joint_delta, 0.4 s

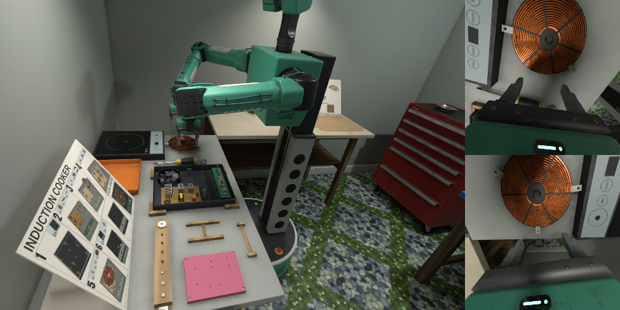R joints 89 53 -115 119 77 -69 -31, 471 -248 80, 0 -1 -100, 99 17 0, 80. L joints 85 7 -109 102 80 -72 17, 443 -73 69, 0 0 -100, -99 -16 0, 80. Torso joints 681. Base. Camera 561 1035 661, -27 -82 -50, -96 24 12

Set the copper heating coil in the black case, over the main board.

R444472487457452541509500 L470484470463475523494500 B500500500
